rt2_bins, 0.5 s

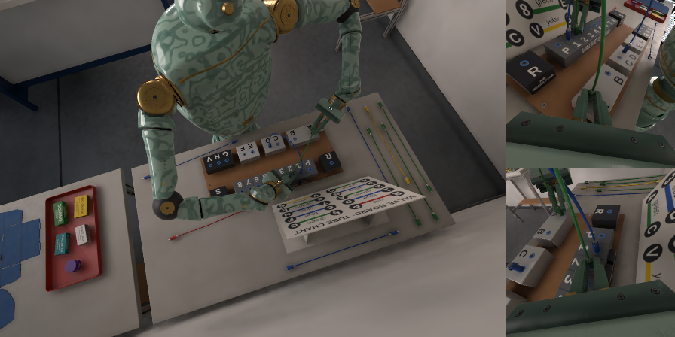R 432 -17 887, -4 82 -57, 100 5 0, 12. L 351 194 890, 4 -81 -59, -100 -5 0, 12. Base. Camera 591 -269 1801, -29 16 -94, 65 76 -7

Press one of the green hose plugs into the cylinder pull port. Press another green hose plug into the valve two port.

0 128 128 131 128 128 128 255 129 128 133 126 127 128 255 128 128 128
